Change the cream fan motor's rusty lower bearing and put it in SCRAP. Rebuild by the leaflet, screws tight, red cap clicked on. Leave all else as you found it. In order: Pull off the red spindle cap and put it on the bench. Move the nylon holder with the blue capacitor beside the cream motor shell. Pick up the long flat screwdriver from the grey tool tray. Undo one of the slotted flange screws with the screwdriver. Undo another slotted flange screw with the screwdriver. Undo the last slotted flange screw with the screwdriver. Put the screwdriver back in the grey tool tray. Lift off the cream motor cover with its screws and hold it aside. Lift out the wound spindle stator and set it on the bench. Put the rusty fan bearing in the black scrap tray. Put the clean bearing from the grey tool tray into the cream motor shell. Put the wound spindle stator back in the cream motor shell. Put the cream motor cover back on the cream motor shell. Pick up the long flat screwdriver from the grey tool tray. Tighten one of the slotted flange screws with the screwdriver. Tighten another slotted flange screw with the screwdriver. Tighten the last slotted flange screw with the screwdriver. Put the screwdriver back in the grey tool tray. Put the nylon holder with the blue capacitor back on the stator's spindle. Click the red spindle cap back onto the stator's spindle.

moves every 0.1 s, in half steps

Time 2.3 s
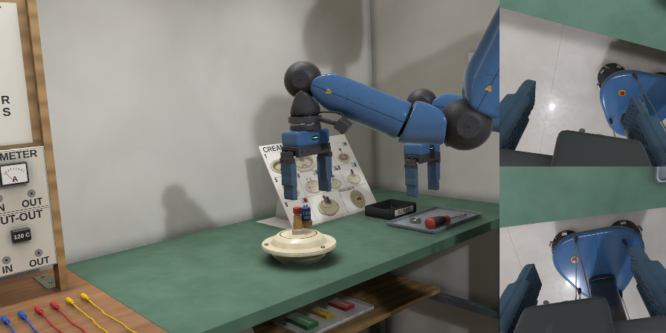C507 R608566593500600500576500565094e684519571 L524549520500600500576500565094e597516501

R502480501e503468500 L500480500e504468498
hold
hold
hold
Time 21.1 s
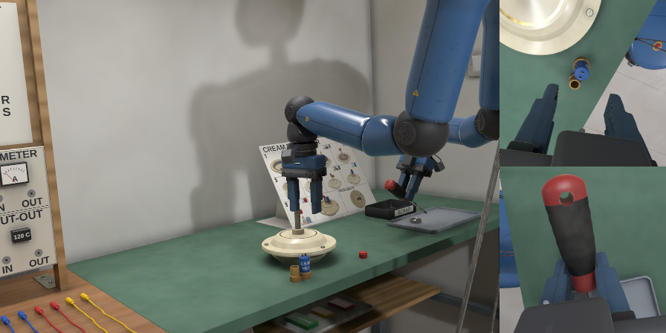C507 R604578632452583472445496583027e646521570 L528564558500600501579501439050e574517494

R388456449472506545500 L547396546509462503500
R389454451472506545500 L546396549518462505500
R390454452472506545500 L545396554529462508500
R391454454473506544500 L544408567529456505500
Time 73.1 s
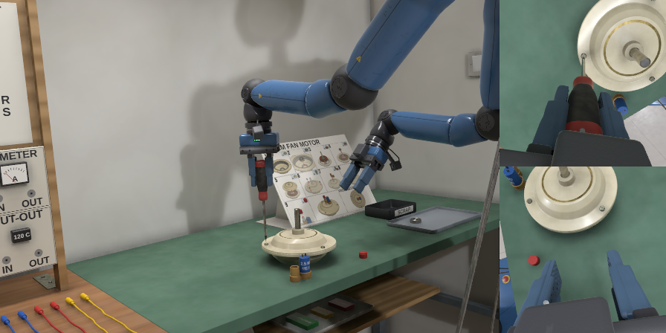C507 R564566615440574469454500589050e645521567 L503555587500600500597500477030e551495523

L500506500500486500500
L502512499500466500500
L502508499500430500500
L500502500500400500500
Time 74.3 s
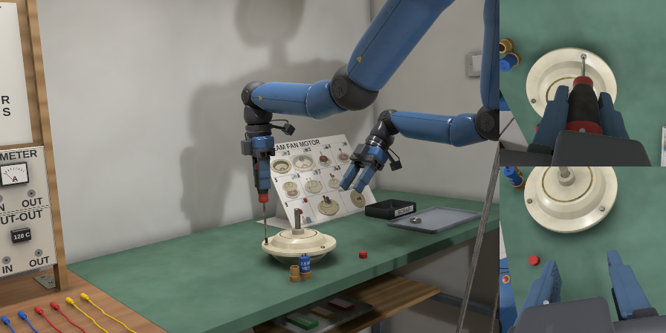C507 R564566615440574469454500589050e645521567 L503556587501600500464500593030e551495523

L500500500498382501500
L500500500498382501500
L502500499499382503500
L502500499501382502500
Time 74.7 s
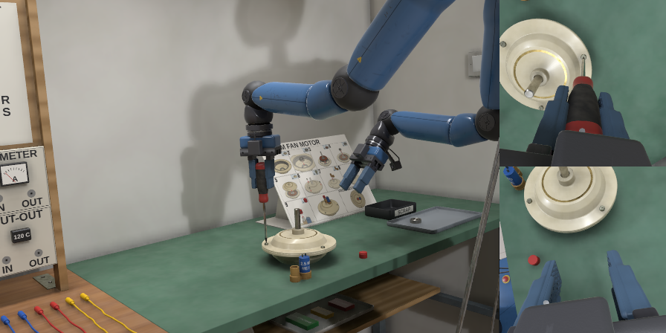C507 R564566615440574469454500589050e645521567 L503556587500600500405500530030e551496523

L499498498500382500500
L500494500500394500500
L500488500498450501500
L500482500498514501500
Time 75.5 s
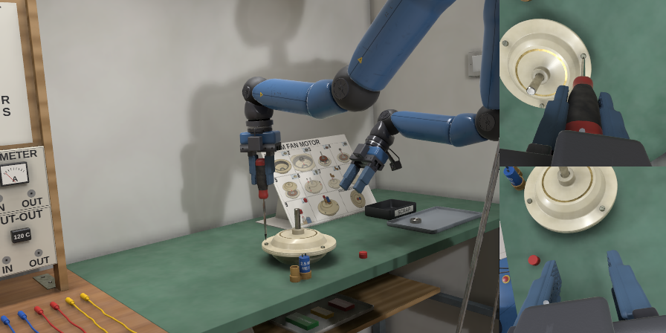C507 R564566615440574469454500589050e645521567 L503554587500600500413500549030e551496523

L497500499499616498500
L500500500502616499500
L500500500502616499500
L500500500500616500500
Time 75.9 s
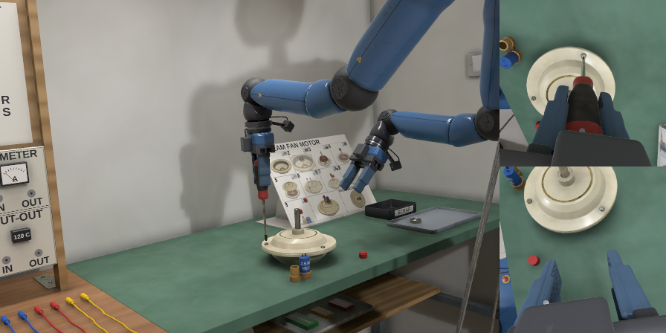C507 R564566615440574469454500589050e645521567 L503554587500600500483500599030e551496523

L500500500500618500500
L500500500500618500500
L500500500500616500500
L500500500500616500500
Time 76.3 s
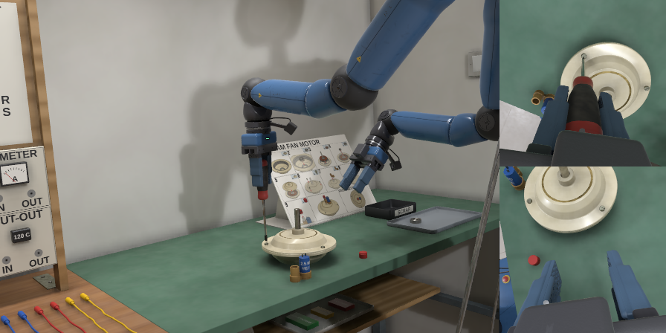C507 R564566615440574469454500589050e645521567 L503554587500600500566500575030e551495523

L500500500500618500500
L500500500500610500500
L500500500500566500500
L500500500500522500500
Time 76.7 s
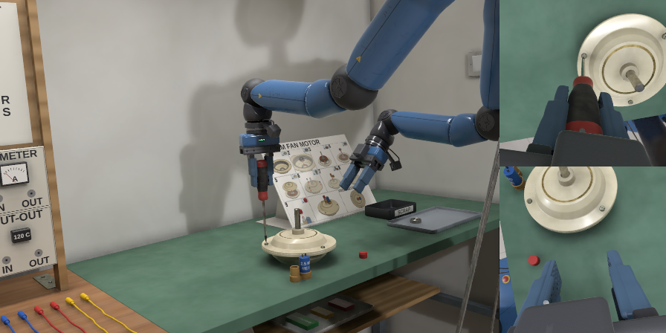C507 R564566615440574469454500589050e645521567 L502555587500600500598500522030e551495523

L500498500500504500500
hold
hold
L503500501
hold
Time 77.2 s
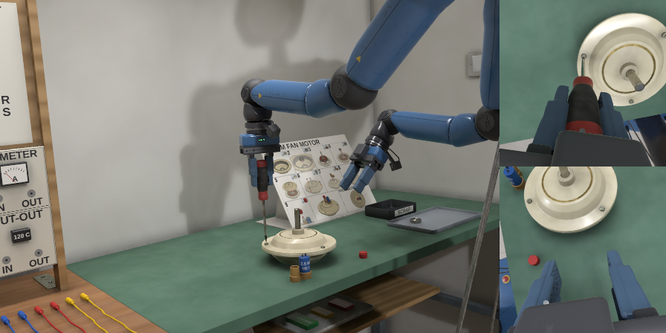C507 R564566615440574469454500589050e645521567 L503555587500600500598500521030e551495523

L503506501500488500500
L500510500500468500500
L500506500500432500500
L500504500501398502500
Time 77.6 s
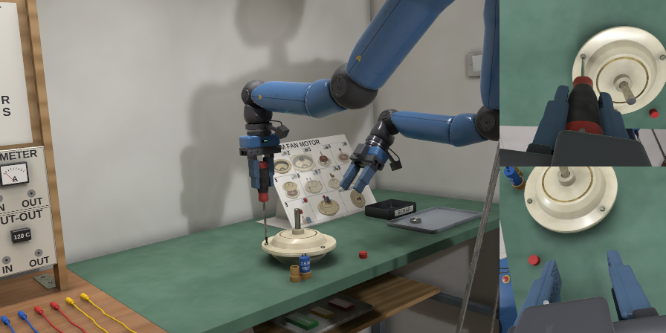C507 R564566615440574469454500589050e645521567 L503555587500600499583500555030e551495524

L499504498501384502500
L499504498500382500500
L499504498500382500500
L499504498500380500500
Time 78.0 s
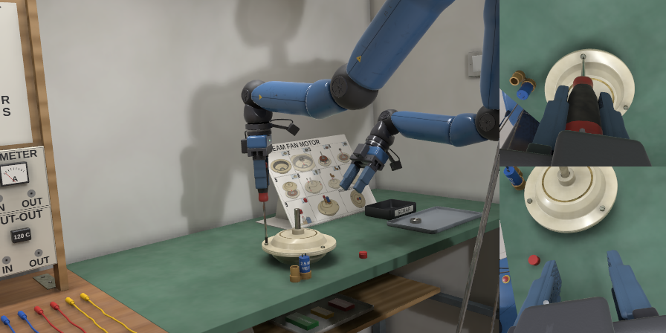C507 R564566615440574469454500589050e645521567 L503555587500600500509500600030e551495523

L501504497500380500500
L502504499500382500500
L502504499498382501500
L502504499500380500500
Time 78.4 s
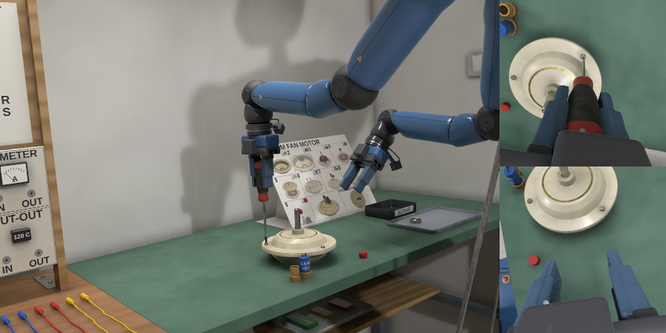C507 R564566615440574469454500589050e645521567 L503555587500600500428500569030e551495523

L502502499500380500500
L502498499500392500500
L502490499500450500500
L500484500500516500500
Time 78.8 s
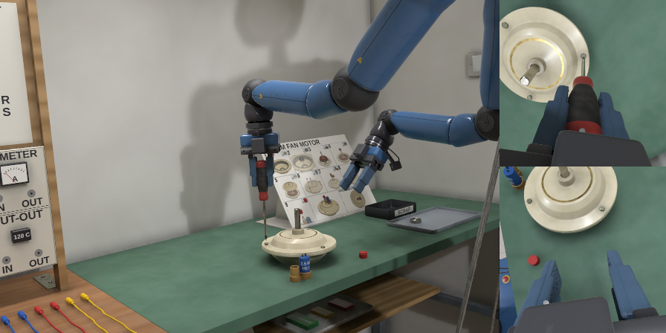C507 R564566615440574469454500589050e645521567 L503555587500600500402500519030e551496523

L499488498500568500500
L499496498500600500500
L500498500500614500500
L500498500500616500500
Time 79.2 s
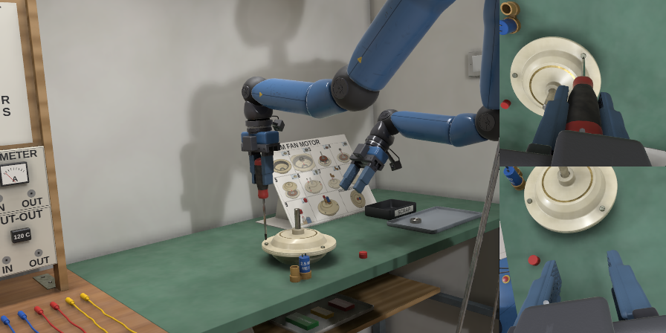C507 R564566615440574469454500589050e645521567 L503553587500600500435500576030e551496523

L500500500500616500500
L500500500500618500500
L500500500500618500500
L500500500500616500500
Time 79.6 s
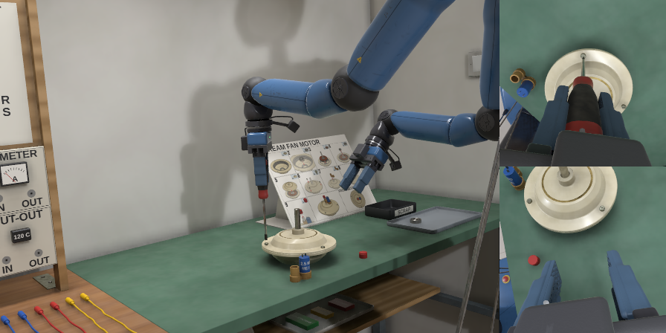C507 R564566615440574469454500589050e645521567 L503554587500600500518500598030e551496523

L500500500500616500500
L500500500500616500500
L500500500500616500500
L500502500500618500500
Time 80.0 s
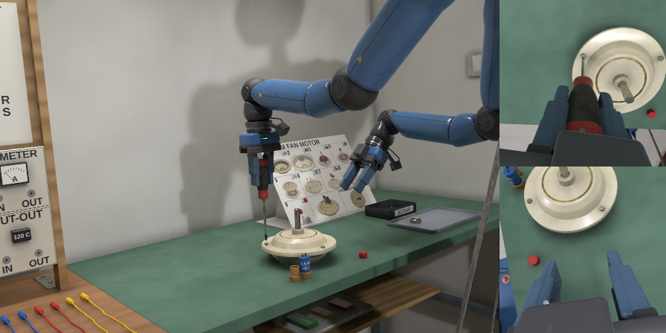C507 R564566615440574469454500589050e645521567 L503554587500600500592500538030e551496523

L500502500500618500500
L500500500500608500500
L500498500500568500500
hold
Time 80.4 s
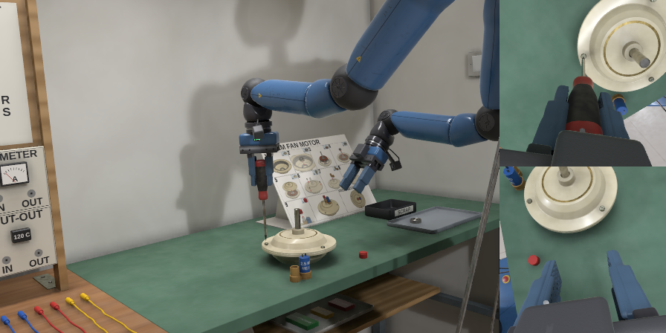C507 R564566615440574469454500589050e645521567 L503554587500600500597500477030e551495523

hold
L502500499500500500500
hold
L500498500500506500500
L501500502500530500500
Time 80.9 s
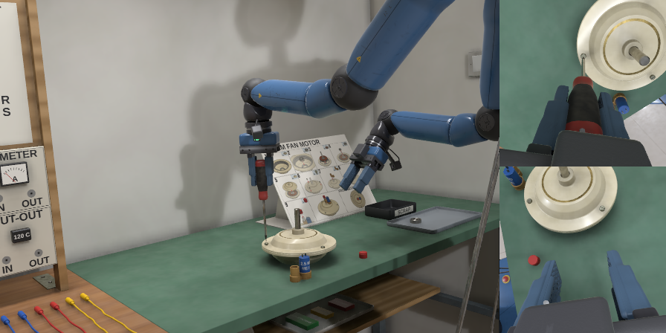C507 R564566615440574469454500589050e645521567 L503554587500600500596500471030e551495523

L501502502500548500500
L500506500500522500500
L499510498500480500500
L501506497500434500500
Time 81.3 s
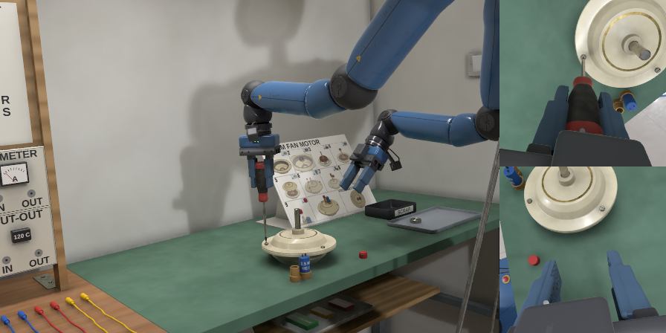C507 R564566615440574469454500589050e645521567 L503556587500600500595499469030e551495524

L502504499501400502500
L500502500500384500500
L500500500500382500500
L500500500500382500500
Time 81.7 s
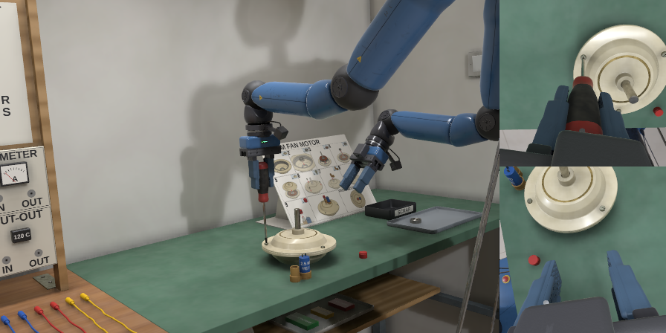C507 R564566615440574469454500589050e645521567 L503556587500600500585500552030e551495523

L500500500500382500500
L499500498500382500500
L499500498500382500500
L502500499500382500500
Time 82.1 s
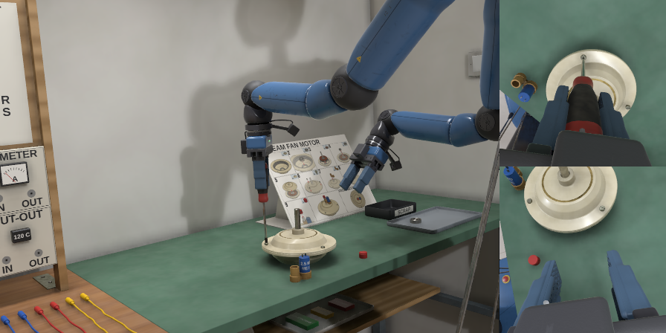C507 R564566615440574469454500589050e645521567 L503556587500600500512500599030e551495523

L502500499500382500500
L502500499500382500500
L500500500500382500500
L500500500500382500500
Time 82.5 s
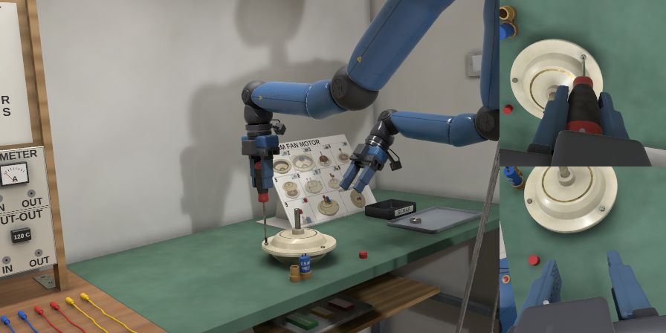C507 R564566615440574469454500589050e645521567 L503556587500600500430500571030e551496523

L502500499500382500500
L502498499500384500500
L501494502500394500500
L501488502500450500500
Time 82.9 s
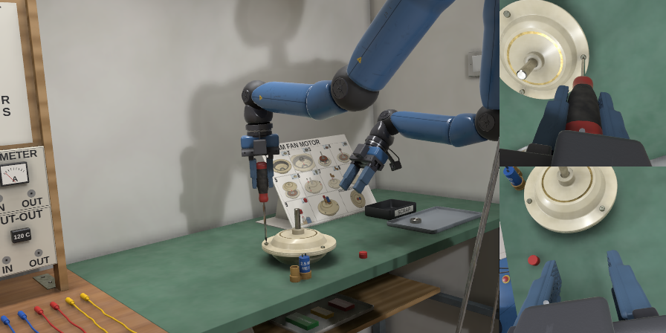C507 R564566615440574469454500589050e645521567 L503555587500600500400500500030e551496523

L500482500500514500500
L501488497500568500500
L500496500500602500500
L500498500500614500500
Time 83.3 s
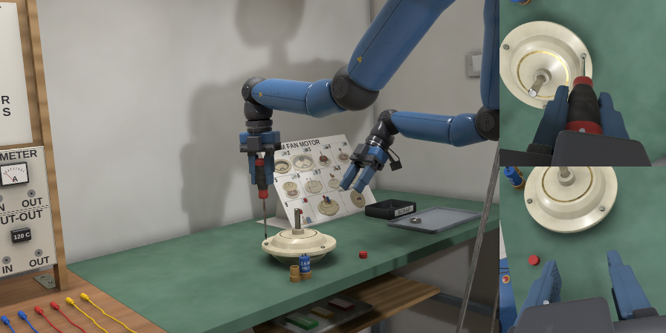C507 R564566615440574469454500589050e645521567 L503553587500600500416500554030e551496523

L498498501500616500500
L499500498500616500500
L500500500500616500500
L500500500500616500500
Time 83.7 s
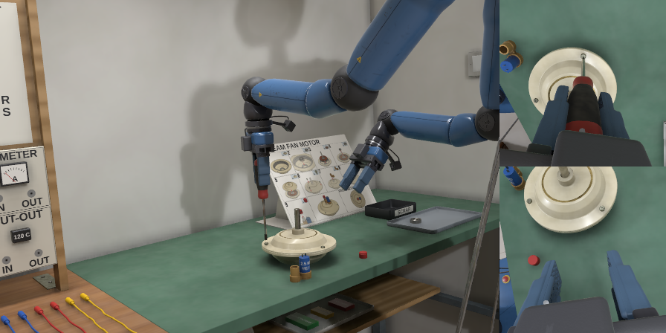C507 R564566615440574469454500589050e645521567 L503554587500600500488500599030e551496523

L500500500500618500500
L500500500500618500500
L500500500500616500500
L500500500500616500500
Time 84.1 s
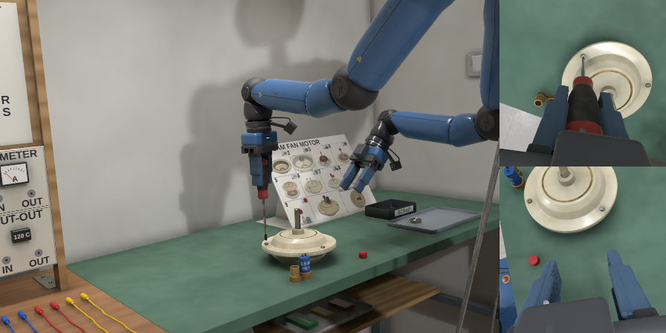C507 R564566615440574469454500589050e645521567 L503554587500600500570500572030e551495523

L500502500500618500500
L500502500500618500500
L501500502500608500500
L501498502500568500500
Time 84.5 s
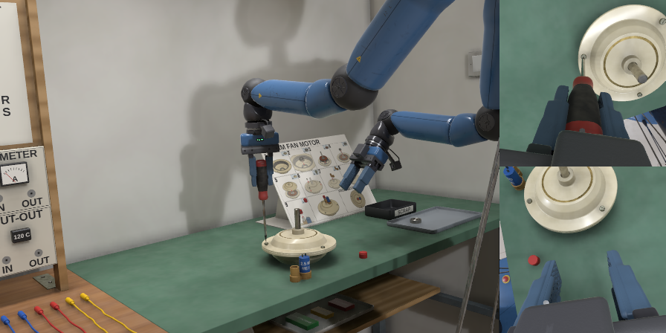C507 R564566615440574469454500589050e645521567 L503554587500600500600500504030e551495523

hold
hold
L502498499500500500500
hold
L500500500500498500500
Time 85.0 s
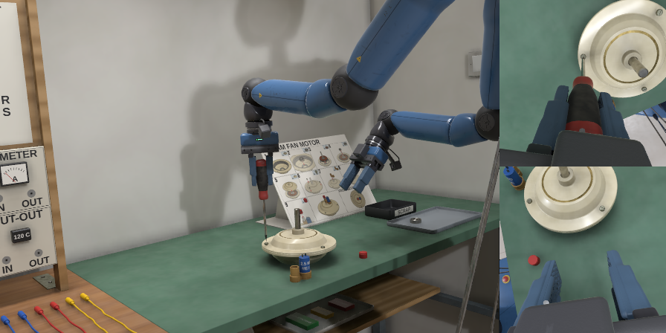C507 R564566615440574469454500589050e645521567 L503554587500600500600500494030e551495523

L499506498500486500500
L499512498500466500500
L500508500500430500500
L502504499500398500500
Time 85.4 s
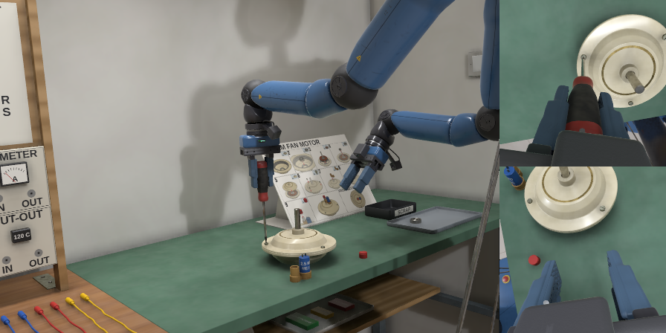C507 R564566615440574469454500589050e645521567 L503555587500600500595500532030e551495524

L502504499500386500500
L499504498500382500500
L499504498500380500500
L502504499500382500500
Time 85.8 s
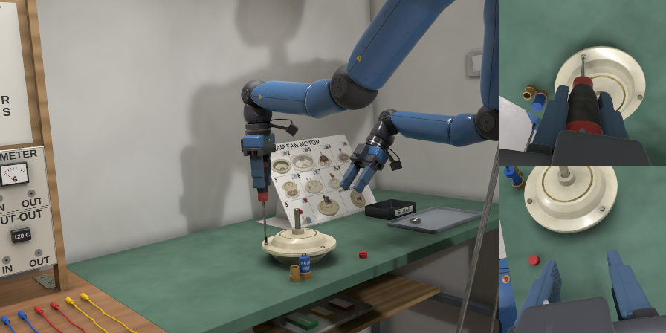C507 R564566615440574469454500589050e645521567 L503555587500600500534500594030e551495524

L502504499500382500500
L502504499500380500500
L502504499500382500500
L502504499500382500500
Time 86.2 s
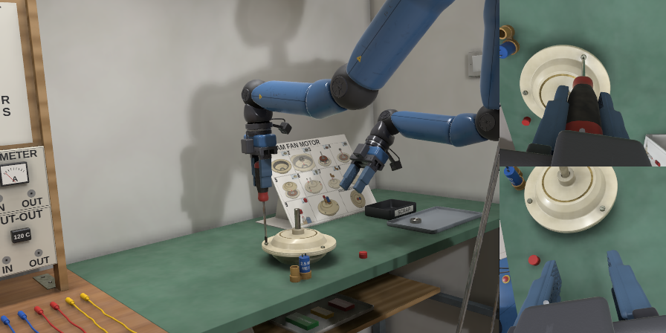C507 R564566615440574469454500589050e645521567 L503555587500600499458501591030e551495524

L502502499500382500500
L502498499501392502500
L502492499500448500500
L500486500500514500500
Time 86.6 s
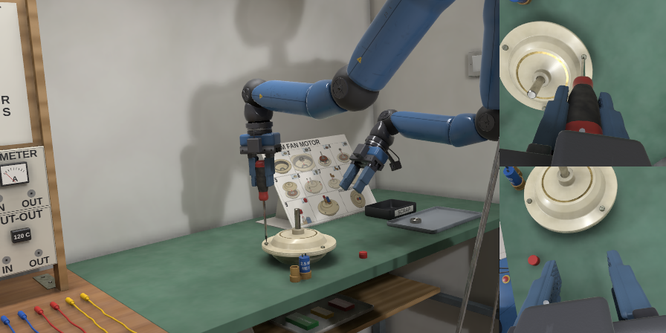C507 R564566615440574469454500589050e645521567 L503555587500600500410500544030e551496523

L499488498500568500500
L499496498500602500500
L500498500502614499500
L500498500502616499500
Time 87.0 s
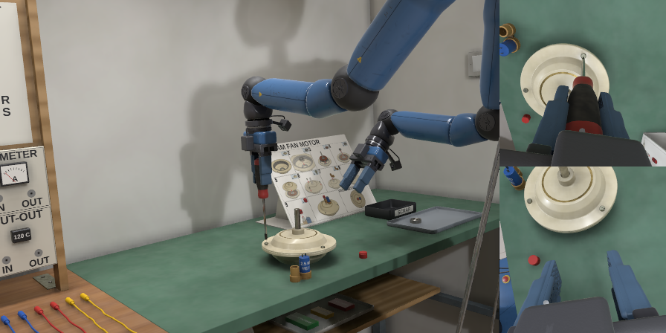C507 R564566615440574469454500589050e645521567 L503553587500600500467500595030e551496523

L500500500500616500500
L500500500500616500500
L500500500500618500500
L500500500500618500500
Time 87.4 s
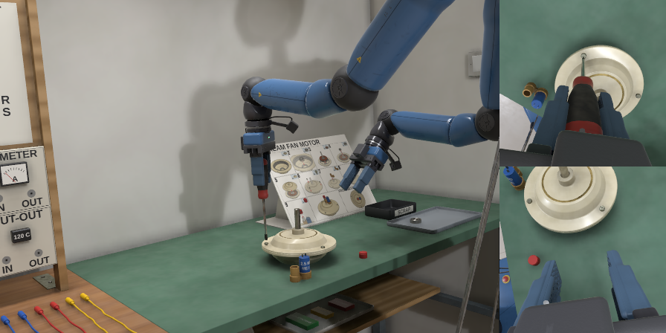C507 R564566615440574469454500589050e645521567 L503554587500600500543500590030e551496523

L501500502500616500500
L501500502500616500500
L500500500500616500500
L500500500500618500500
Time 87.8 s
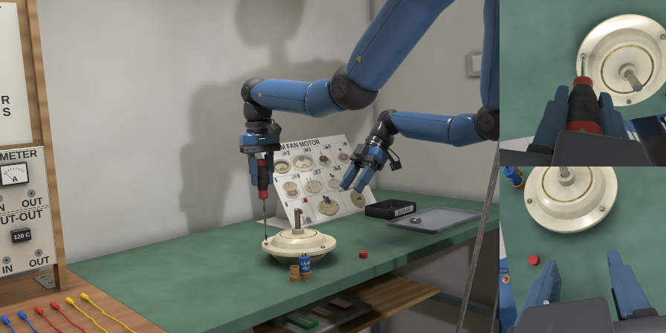C507 R564566615440574469454500589050e645521567 L503554587500600500597500524030e551495523

L500500500500618500500
L501500502501608502500
L500500500501566502500
L502500499500524500500
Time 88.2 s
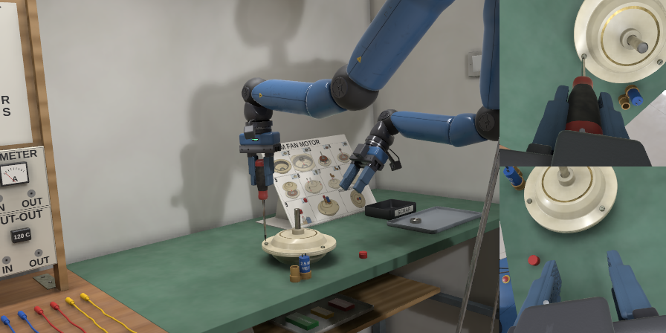C507 R564566615440574469454500589050e645521567 L503554587500600500588500452030e551495523

hold
hold
L502498499500524500500
L502500499500542500500
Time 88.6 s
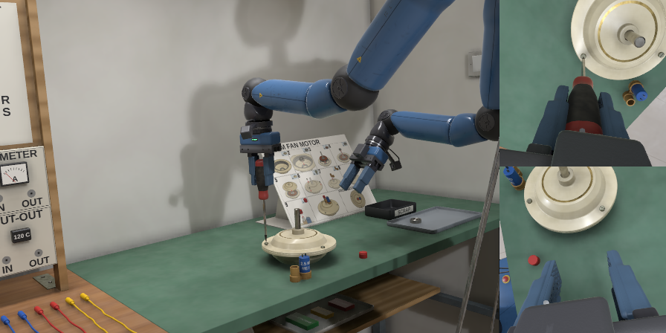C507 R564566615440574469454500589050e645521567 L503554587500600500581500441030e551496523

L502506499500516500500
L502510499500476500500
L502508499500434500500
L499504498500400500500
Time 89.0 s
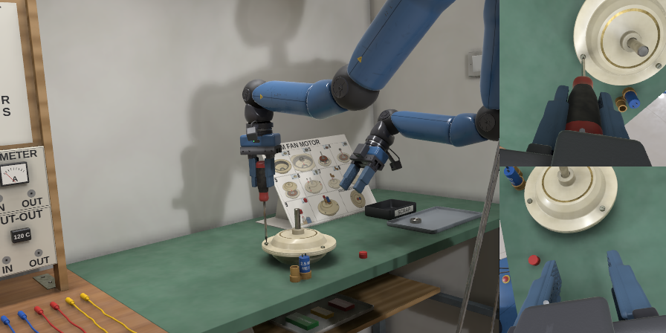C507 R564566615440574469454500589050e645521567 L503555587500600500594500466030e551496523

L499504498500384500500
L499504498500380500500
L499504498500380500500
L499504498500380500500
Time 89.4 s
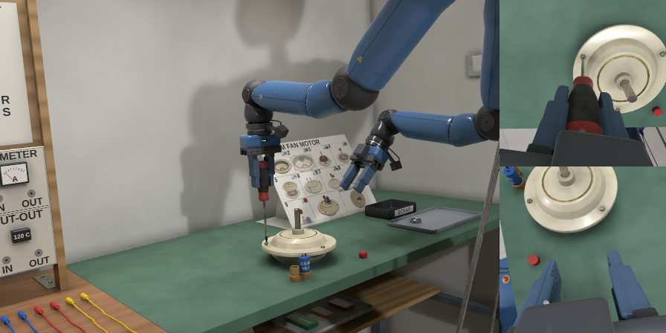C507 R564566615440574469454500589050e645521567 L503555587500600500585500553030e551496523

L501504497500380500500
L501504497500380500500
L501504497500382500500
L501504497499382498500
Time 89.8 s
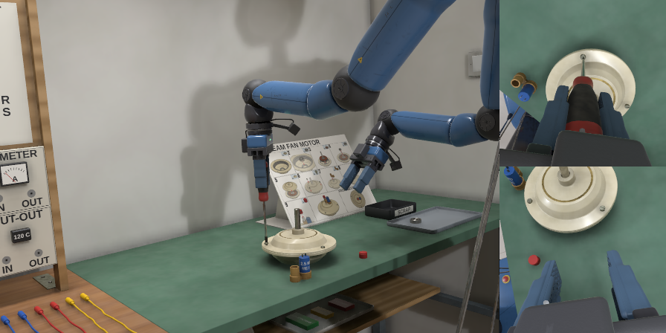C507 R564566615440574469454500589050e645521567 L503555587500600500512500599030e551496523

L501504497499380498500
L502504499499380498500
L502504499499380498500
L502504499500380500500
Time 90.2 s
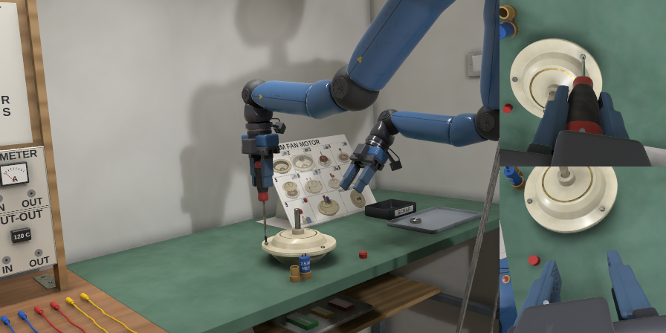C507 R564566615440574469454500589050e645521567 L503555587500600500438500579030e551496523

L503504498500380500500
L502504499499380498500
L502502499499382498500
L502498499499392498500
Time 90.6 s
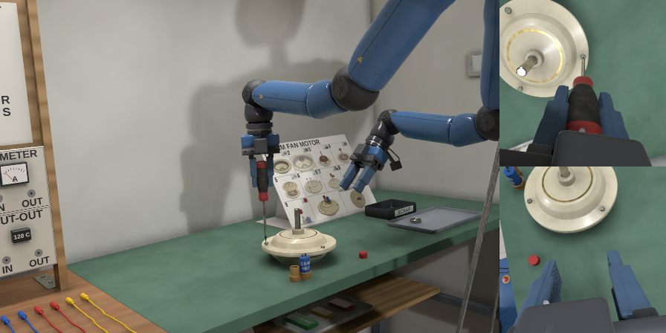C507 R564566615440574469454500589050e645521567 L503555587500600500400500501030e551496523

L502492499500448500500
L500484500500514500500
L502488499500568500500
L500494500500602500500
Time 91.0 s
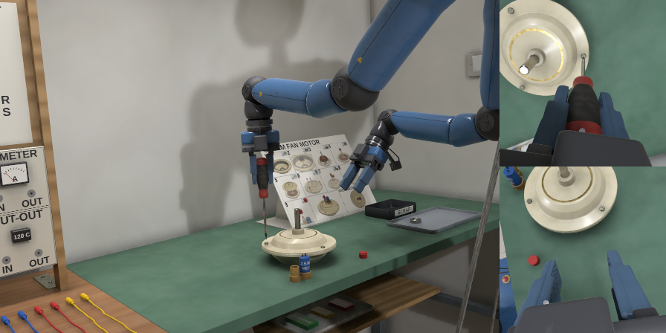C507 R564566615440574469454500589050e645521567 L503553587500600500401500511030e551496523

L500498500500614500500
L500498500500616500500
L499500498500616500500
L499500498500616500500
